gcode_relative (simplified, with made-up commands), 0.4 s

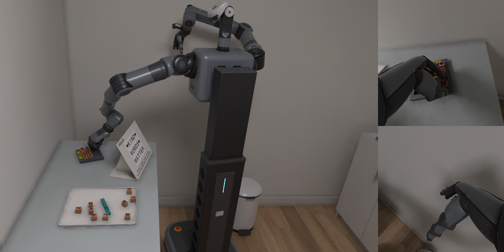R 498 86 551, 0 0 -100, 100 0 0, 96, tips 17 -13 122, 29 106 123, 6 107 125, -18 107 121. L 286 616 33, 29 7 -95, 39 -92 5, 12, tips 17 -27 124, 25 -65 125, 6 -45 63, -14 -43 56. Base. Camera -1386 691 959, 85 -32 -42, -32 -94 8

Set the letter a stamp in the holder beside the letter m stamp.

T2 G91 G1 X-7.1 Y0.7 Z34.2 A-0.5 B0.1 C0.6 S13.8
T2 M100 (thumb) 1.1 -1.3 0.0
T2 M100 (index) 0.4 0.3 0.0
T2 M100 (middle) 0.0 1.4 8.8
T2 M100 (ring) -0.2 1.1 5.0
